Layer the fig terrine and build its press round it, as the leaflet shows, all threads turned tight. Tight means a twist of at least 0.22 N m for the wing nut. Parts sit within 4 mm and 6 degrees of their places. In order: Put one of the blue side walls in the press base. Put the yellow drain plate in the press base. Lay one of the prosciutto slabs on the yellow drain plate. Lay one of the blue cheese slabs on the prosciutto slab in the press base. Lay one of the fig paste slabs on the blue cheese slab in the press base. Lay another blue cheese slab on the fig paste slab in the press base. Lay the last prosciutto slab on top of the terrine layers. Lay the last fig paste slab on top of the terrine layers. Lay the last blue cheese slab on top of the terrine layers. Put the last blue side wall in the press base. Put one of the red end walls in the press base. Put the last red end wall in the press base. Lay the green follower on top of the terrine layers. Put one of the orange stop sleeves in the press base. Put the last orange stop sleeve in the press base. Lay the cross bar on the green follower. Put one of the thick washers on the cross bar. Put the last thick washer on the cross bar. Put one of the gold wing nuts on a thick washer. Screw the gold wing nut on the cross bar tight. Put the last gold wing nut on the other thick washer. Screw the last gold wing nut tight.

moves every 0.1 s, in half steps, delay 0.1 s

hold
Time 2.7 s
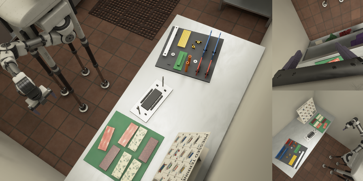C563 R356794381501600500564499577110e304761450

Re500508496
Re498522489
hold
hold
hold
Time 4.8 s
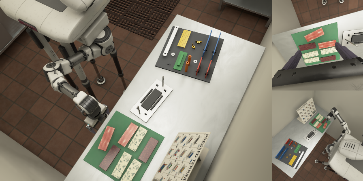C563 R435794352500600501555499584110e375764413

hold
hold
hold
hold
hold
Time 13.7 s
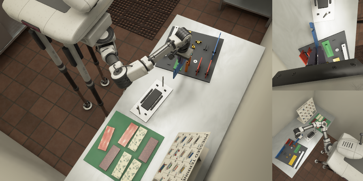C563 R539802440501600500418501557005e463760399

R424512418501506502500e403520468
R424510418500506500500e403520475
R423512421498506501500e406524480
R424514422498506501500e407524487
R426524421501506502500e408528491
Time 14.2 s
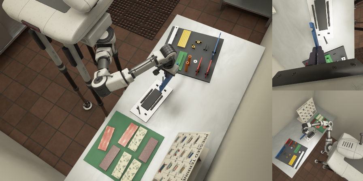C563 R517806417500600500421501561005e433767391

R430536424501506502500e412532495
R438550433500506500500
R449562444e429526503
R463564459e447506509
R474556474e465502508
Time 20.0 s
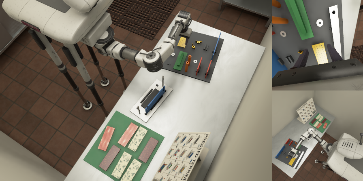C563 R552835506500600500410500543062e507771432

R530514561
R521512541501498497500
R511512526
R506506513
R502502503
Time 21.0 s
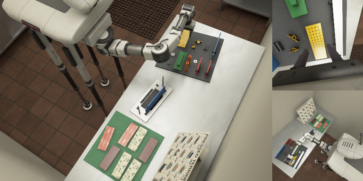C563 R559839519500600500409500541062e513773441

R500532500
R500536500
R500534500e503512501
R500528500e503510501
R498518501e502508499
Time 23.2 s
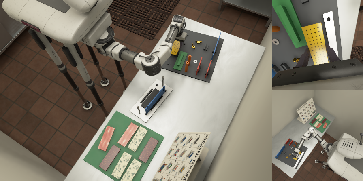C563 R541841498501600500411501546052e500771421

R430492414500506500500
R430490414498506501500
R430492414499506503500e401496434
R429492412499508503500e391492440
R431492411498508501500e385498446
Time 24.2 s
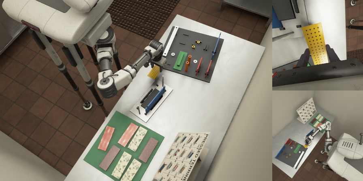C563 R506837452501600500418500558052e444769391

R451494401498504501500e378514500
R459494399500506500500e388514508
R467496396500506500500
R474504396498508501500
R476510404498508501500e442518512
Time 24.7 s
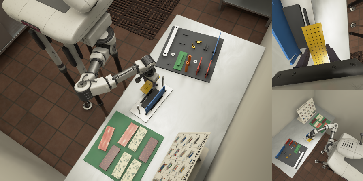C563 R494836423501600500422500563052e409775392

R480518421e455514511
R485524441
R491524463
R496520482
R499512494
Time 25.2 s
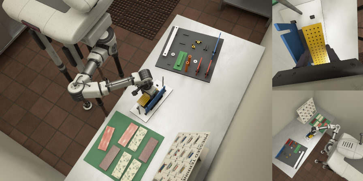C563 R491841409500600500423500564052e402779394

hold
hold
hold
R507512503500502500500
R514522508502502499500
R513524506
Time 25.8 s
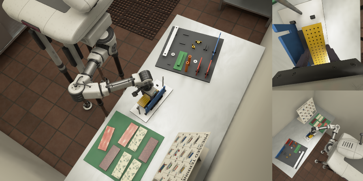C563 R491843410500600500424500565052e402780393

R507518503502500499505
R501510502500500500500
hold
R500500500
hold
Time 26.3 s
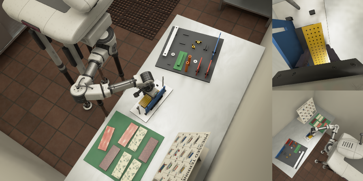C563 R493847410500600501424500565057e404782392

hold
hold
R502500499498500497500
R502498499493500493500
R503496498490500487500
R504496495488500484500e476496510
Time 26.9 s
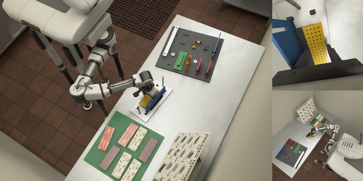C563 R493846410505600497424506565057e402783393

R504498495490500487500
R502498496492500491500
hold
hold
hold
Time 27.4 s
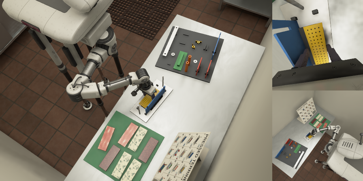C563 R494846409512599491425515564057e399782394

R501500502500500500469
hold
R500500500
hold
hold
hold
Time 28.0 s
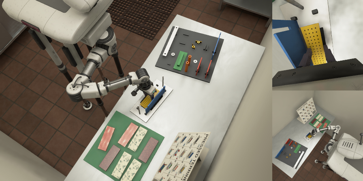C563 R494846409512599491425515564032e399782394

hold
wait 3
R497490502
R488478503500498500533
R457474491501496502500
R423476474500492504500
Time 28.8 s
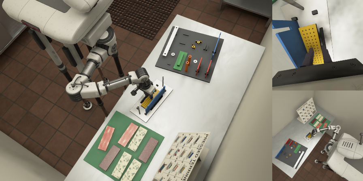C563 R493844410512599491424515564026e398781395

R401482462501490506500e397502558
R396488453501488506500e398506567
R401494441503488505500e413510568
R406496431503490505500e430512562
R414496421502488508500e449510548
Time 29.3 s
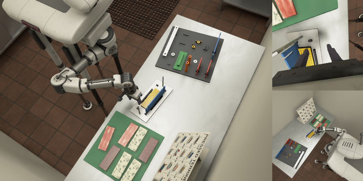C563 R469839399510599493418512557059e374783410

R420496415502486508500e465506535
R426496410504486507500e477506524
R429498407503486505500e486504516
R432498405501488506500
R432496405501488506500
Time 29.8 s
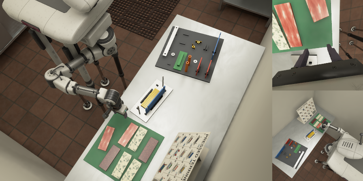C563 R448839377505600497412506547059e365785419

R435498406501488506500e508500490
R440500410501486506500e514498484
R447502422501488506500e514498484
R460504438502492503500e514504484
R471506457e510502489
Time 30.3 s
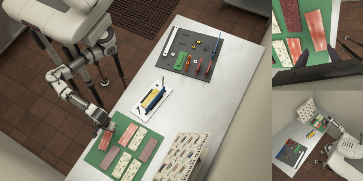C563 R432839354501600500407501537059e366786416

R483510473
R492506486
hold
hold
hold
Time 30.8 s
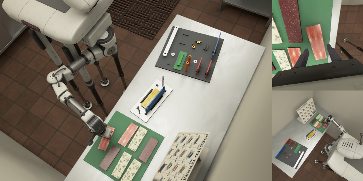C563 R427840348500600501407500536059e368787415

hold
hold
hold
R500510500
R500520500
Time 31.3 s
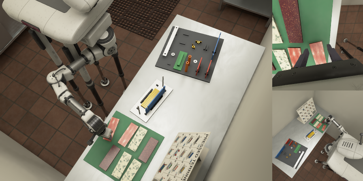C563 R427840348500600500407500536059e368787415

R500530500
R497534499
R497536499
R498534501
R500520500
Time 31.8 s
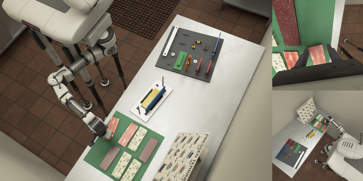C563 R427847348500600500407500536059e367791415

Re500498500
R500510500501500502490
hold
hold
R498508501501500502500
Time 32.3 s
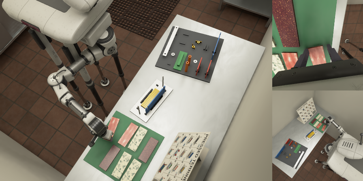C563 R427849348501600500407501536054e367791415

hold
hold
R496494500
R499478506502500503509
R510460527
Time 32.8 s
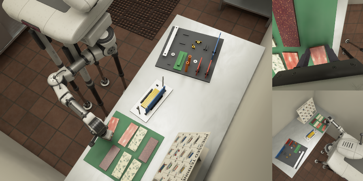C563 R427849348501600500407501536049e367791415

R523454552e487468517
R526464561
R522478555
R517494539
R510502524500500500500
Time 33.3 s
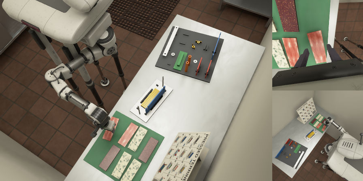C563 R432839360500600500407500536059e364786419

R506504513
hold
hold
hold
R502526499
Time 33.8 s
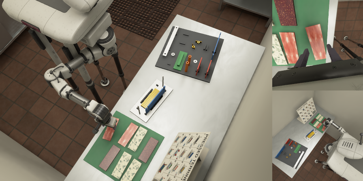C563 R433840362500600500407500536059e364786419

R503548501
R502552503e497520502
R501536502
R498520501
hold
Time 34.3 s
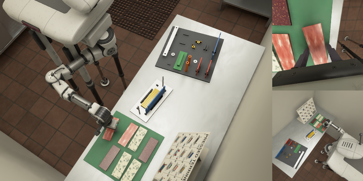C563 R434849363500600500407500536059e363790419

hold
R500500500500500500491
hold
hold
hold
hold
